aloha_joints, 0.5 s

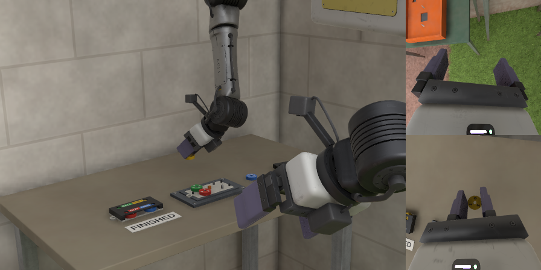R joints 11 78 -90 107 -18 -69 -27, 193 -567 76, 43 -60 -67, -82 -58 0, 28. L joints -6 22 15 121 69 -90 98, 395 281 263, 35 -68 -65, -92 -12 -37, 94. Torso joints 617. Base. Camera 728 868 566, -36 -89 -28, -92 38 -3
[-0.104, 0.376, 0.259, 2.108, 1.198, -1.577, 1.712, 1.00, 0.188, 1.356, -1.563, 1.865, -0.312, -1.207, -0.468, 0.30, 0.617, 0.000, 0.000, 0.000]

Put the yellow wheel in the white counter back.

[-0.103, 0.376, 0.260, 2.109, 1.199, -1.578, 1.715, 1.00, 0.258, 1.281, -1.534, 1.919, 0.028, -1.442, -0.376, 0.22, 0.616, 0.000, 0.000, 0.000]
